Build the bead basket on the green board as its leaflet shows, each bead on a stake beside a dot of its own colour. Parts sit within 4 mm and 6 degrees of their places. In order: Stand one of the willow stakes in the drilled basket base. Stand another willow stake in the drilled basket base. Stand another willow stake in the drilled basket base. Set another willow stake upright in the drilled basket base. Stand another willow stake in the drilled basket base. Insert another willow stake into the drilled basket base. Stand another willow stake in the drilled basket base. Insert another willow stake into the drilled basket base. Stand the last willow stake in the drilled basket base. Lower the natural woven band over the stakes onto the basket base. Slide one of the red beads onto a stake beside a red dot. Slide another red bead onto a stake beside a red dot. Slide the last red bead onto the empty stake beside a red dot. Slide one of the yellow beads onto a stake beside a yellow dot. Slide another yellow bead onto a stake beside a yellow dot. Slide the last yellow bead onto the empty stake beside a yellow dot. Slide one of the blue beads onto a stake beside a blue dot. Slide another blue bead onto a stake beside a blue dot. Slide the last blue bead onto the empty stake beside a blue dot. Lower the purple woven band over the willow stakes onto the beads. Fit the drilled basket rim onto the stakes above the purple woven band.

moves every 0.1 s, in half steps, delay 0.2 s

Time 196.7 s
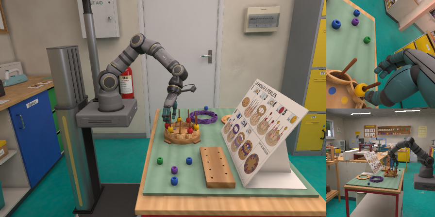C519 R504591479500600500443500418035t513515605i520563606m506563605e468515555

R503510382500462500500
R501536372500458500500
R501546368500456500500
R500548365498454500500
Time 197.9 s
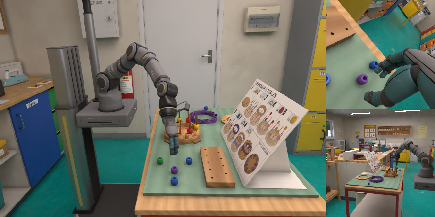C519 R505601421499600500506500400037t513515604i520563606m506564605e468524515

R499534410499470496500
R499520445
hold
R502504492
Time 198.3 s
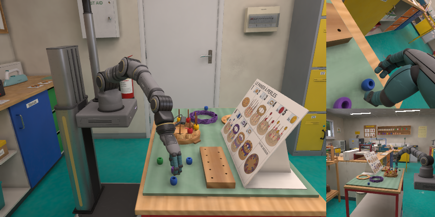C519 R504608404499600500526501404037t513515604i520563606m506564605e461538497

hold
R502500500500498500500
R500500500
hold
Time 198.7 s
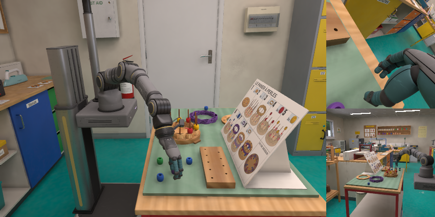C519 R504609402500600500528500404037t513515604i520563606m506564605e459542493

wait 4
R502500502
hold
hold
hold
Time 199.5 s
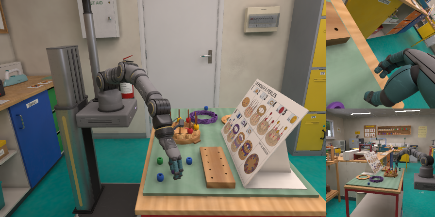C519 R504609402500600500529500404037t513515604i520563606m506564605e459542493

R489498506500506500500
R473498513500512500500
R455498522498520500500
R442498527498524500500
R444498528500524500500
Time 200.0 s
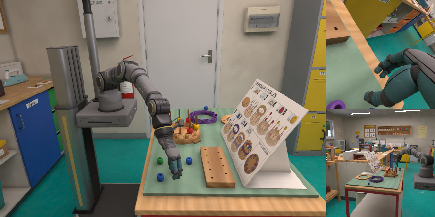C519 R503609403500600500527500404037t513515604i520563606m506564605e459540494

R453498521500520500500
R471500513
hold
R495500503
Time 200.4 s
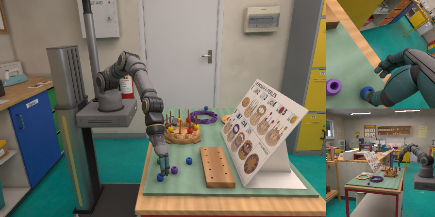C519 R494609407500600500515499401037t513515604i520563606m506564605e460532499

hold
hold
hold
R500520500
R500540500502500502500
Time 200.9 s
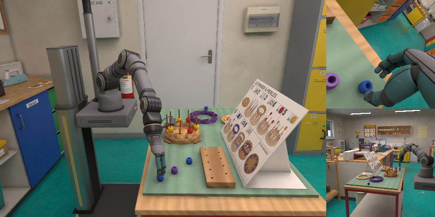C519 R493609407500600499512499401037t513515604i520563606m506564605e460530500

R500550500
R500544500
R500526500
hold
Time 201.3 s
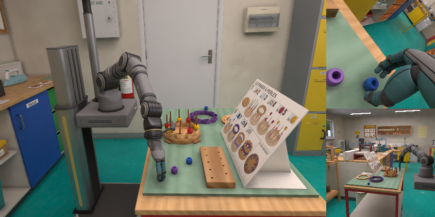C519 R493614407499600500512500401037t513515604i520563606m506564605e461533499

hold
Rt500503500i500496500m500497500
Rt500505500i500494500m500495500
Ri500494500m500495500
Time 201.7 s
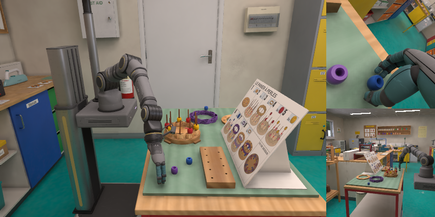C519 R492617407499600500512500401037t513515604i520563606m506564605e461535498

Rt500504500i500494500m500495500
Rt500504500i500494500m500495500
Ri500494500m500495500
Rt500504500i500494500m500495500
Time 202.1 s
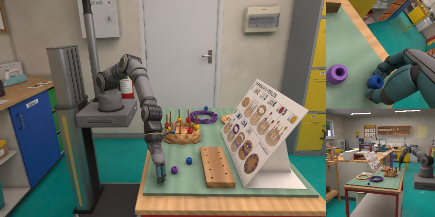C519 R492617407499600500512500401025t513520604i520556606m506558605e461535498

Rt500499500i500498499m500495500
Rm500495500
Rt500503499i499496499m500499499
Rt500509498i499495499m500499499
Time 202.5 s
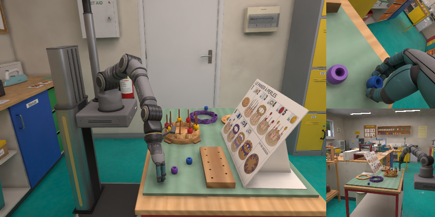C519 R492617407499600500512500401020t513520605i520552606m506552606e461535498

hold
R500496502
R501474504t501507499
R504450513m499498499
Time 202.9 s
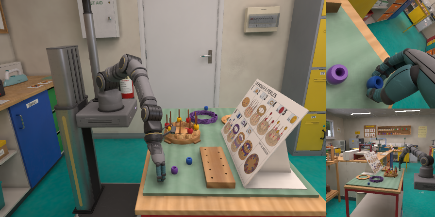C519 R492617407499600500512500401019t512521604i520552606m506552605e461535498

R514434542500502500500t502508499
R526432576
R538438607500502500500i499495499
R540442620500502500500t501508498m500498499
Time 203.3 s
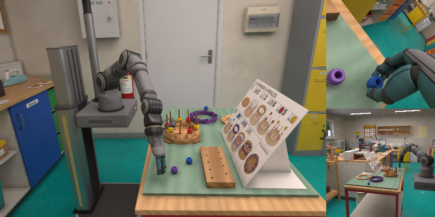C519 R493610411499600500512500401018t512521604i520552606m505552605e461531501

R540446626t501509498i499493498m500497499
R540446626
R540446626502502502500
R540446626
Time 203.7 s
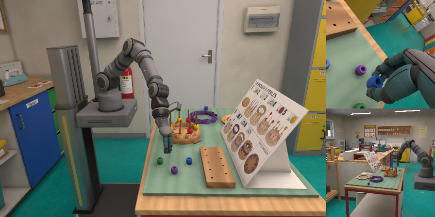C519 R500600429500600499511499401018t513522604i520552606m505552605e464519516

R540448626
R540448626500502500500
R541448624500504500500
R541448622
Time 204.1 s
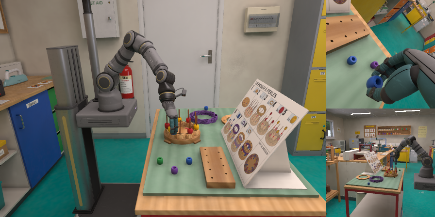C519 R506592449500600500510500401018t513522604i520552606m505552605e463511533

R534454605
R529464583
R517478550
hold
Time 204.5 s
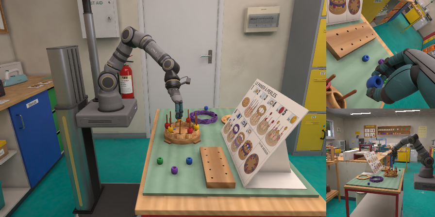C519 R512584468500600499509499400018t513522604i520552606m505552605e458506546

R502496509
hold
hold
hold
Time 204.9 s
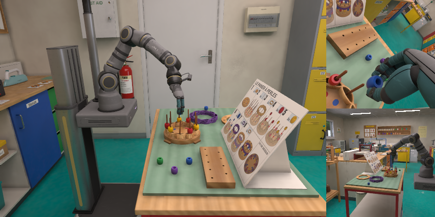C519 R514582473500600500508500400018t513522604i520552606m505552605e456505549

R504516493
R507530485
R507538485
R504534489
R501530496
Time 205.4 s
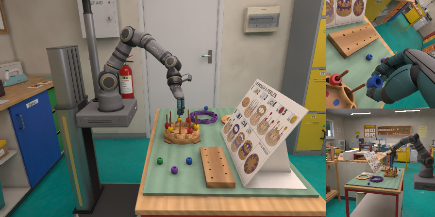C519 R514584472499600500509500400018t513522604i520552606m505552605e458506549

R498532500
R497546504
R496562507
R495572507
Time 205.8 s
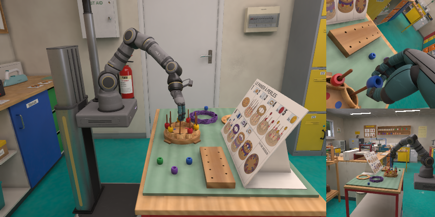C519 R515589471500600500509500400018t513522604i520552606m505552605e461508548

R495572507
R495558505
R497540504
R500522502
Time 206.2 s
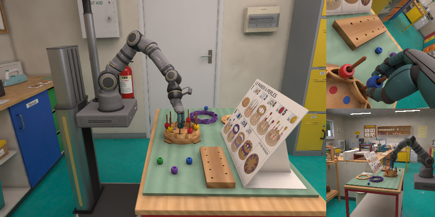C519 R514600472499600500509500400018t513522604i520552606m505552605e465512549

hold
hold
hold
hold
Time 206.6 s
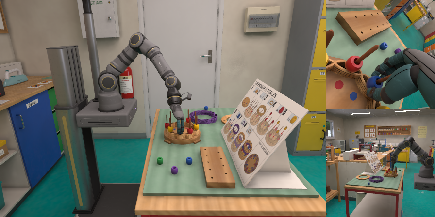C519 R514605473499600500509500400018t513522604i520552606m505552605e468514549

Rt500505499i499497499m500499500
Rt501500500i500499500m500499500
Rt500499500i500501500m500501500
Rt500498500i500502500m500502500
Rt500498500i500502500m500503500
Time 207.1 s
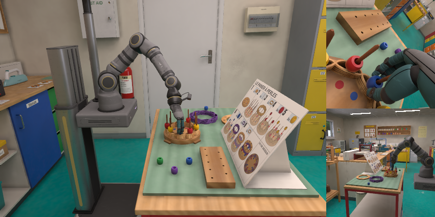C519 R514605473500600500509500400019t512521605i520552606m505552605e468514549

Rt500497500i500503500m500503500
Rt500494500i500510500m500508500
Rt500496500i500509499m500508500
Rt500499500i500506499
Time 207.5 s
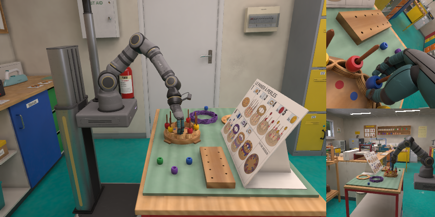C519 R514605473500600500509500400024t513519605i520555606m505555605e468514549

hold
hold
hold
R500486498
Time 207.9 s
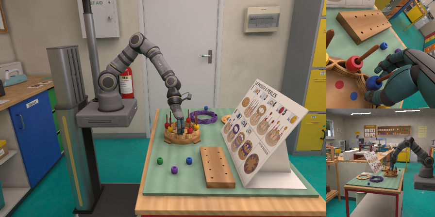C519 R514605473500600500509500400034t513516605i520563605m505562605e468514549

R500462498
R500428498
R500396500
R502396488502494500500t500499500i500501500m500501500
R505422466502480500500
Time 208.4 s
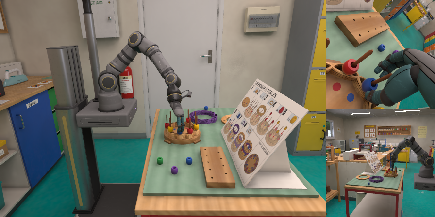C519 R514600473500600500509500400034t513516605i520563605m505563605e465512549

R509460443500466500500
R512492429500458500500
R513510425500454500500
R513516423500452500500
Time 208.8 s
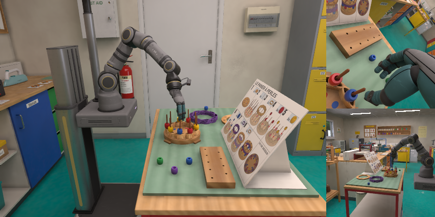C519 R514587469500600500517500401036t513515605i520564605m505563605e458506546

R511520423500452500500
R511518423500452498500
R511520423500452498500
R513520423500450498500
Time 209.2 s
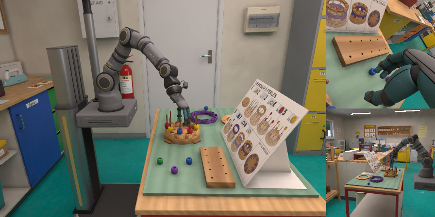C519 R516589457499600500542501409036t513515605i520564605m505563605e458507533

R513522421500450498500
R513522421500450498500
R513538425501454496500
R511564433501458496500
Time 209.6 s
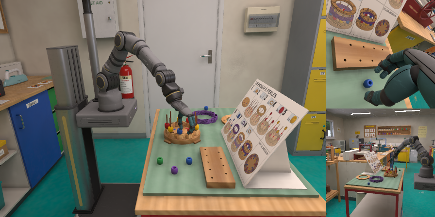C519 R518592445498600500565501424036t513515605i520564605m505563605e454511517

R508584449501468496500
R505586466500478498500
R503568484
R501542494
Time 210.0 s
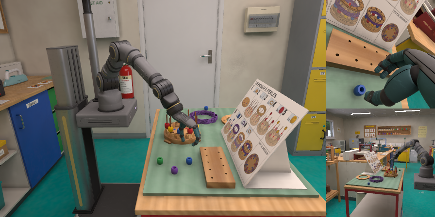C519 R520600433499600500581501441036t513515605i520564605m505563605e451521501

hold
hold
hold
hold
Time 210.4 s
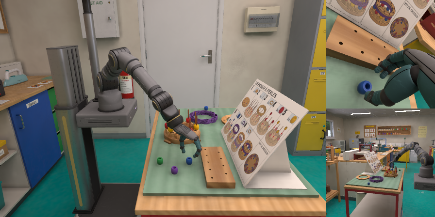C519 R520609431500600500584501445036t513515605i520564605m505563605e451527496

R500520502
R500538502
R500548502
R500542502
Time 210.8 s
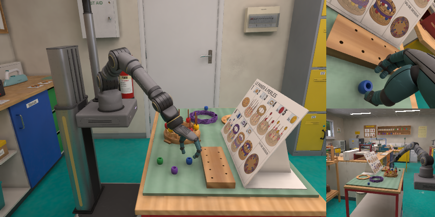C519 R520610431500600500584500445036t513515605i520564605m505563605e451527496

R500526502
hold
R502504500
Rt500504500i500497500m500497500
